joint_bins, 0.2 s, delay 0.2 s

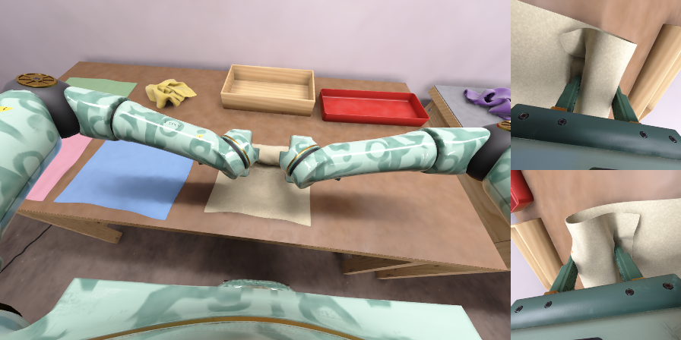R joints 86 28 -101 121 65 -110 49, 499 -88 43, 65 -5 -76, -76 6 -65, 55. L joints 94 23 -109 117 62 -96 43, 511 54 43, 64 -3 -77, 76 -5 64, 46. Torso joints 259. Base. Camera 169 4 479, 54 3 -84, 6 -100 0

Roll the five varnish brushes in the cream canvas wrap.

121 125 120 131 106 107 144 118 120 127 121 133 103 108 146 100 128 128 128 128
